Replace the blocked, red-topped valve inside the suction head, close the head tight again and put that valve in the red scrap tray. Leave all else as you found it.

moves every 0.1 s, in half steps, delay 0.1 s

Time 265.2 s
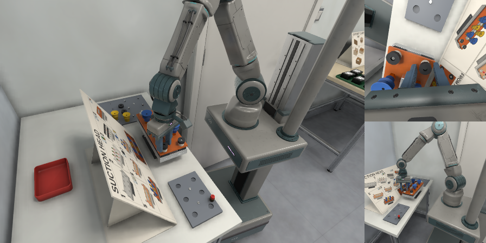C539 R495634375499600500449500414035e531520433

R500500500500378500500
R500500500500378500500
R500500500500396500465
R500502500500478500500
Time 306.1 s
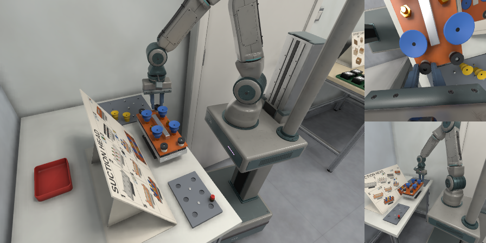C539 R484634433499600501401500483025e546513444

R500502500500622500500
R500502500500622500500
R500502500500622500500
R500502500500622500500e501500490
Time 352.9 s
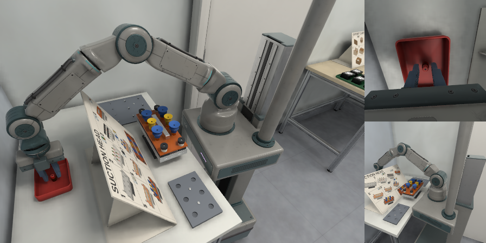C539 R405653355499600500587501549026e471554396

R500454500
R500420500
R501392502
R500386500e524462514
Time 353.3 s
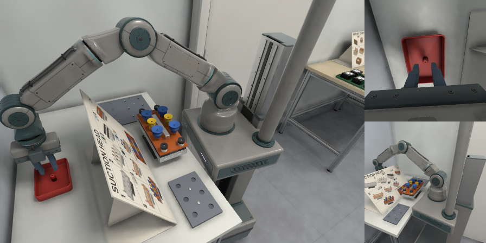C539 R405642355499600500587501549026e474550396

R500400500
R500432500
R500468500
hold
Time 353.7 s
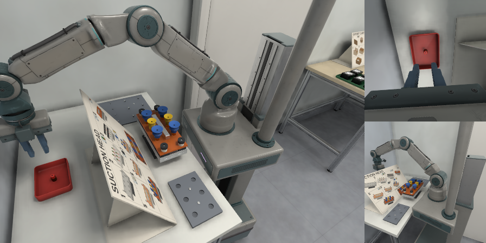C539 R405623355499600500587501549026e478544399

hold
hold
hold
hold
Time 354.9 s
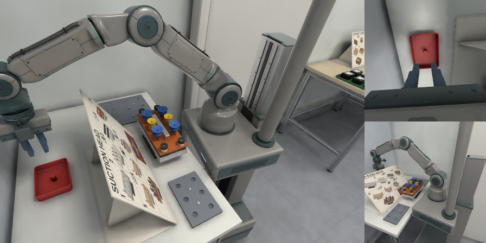C539 R405623355499600500587501549026e478543398

done
